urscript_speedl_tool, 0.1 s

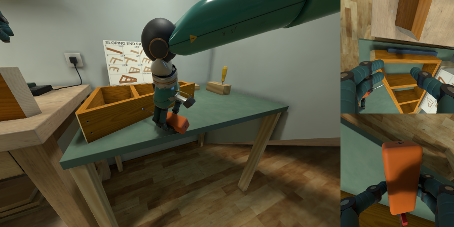R 1 181 348, 8 91 41, -60 37 -71, 35, tips 0 -22 142, 12 30 148, -12 30 148. L -353 -58 282, -1 94 35, -49 -31 81, 44, tips 0 31 145, 12 -30 147, -12 -30 147. Base. Head 0 25. Camera 234, 0 42 91, 100 0 0

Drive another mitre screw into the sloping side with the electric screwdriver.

speedl(in_tool([0.000, 0.000, 0.000, 0.00, 0.00, 0.00]), a=5) # right
rq_move(215) # right
set_thumb([0.000, 0.000, 0.000]) # right
set_index([0.000, 0.000, 0.000]) # right
set_middle([0.000, 0.000, 0.000]) # right
speedl(in_tool([0.000, 0.000, 0.000, 0.00, 0.00, 0.00]), a=5) # left
rq_move(167) # left
set_thumb([0.000, 0.000, 0.000]) # left
set_index([0.000, 0.000, 0.000]) # left
set_middle([0.000, 0.000, 0.000]) # left
set_base([0.000, 0.000, 0.00])
set_head([0.00, 0.00])
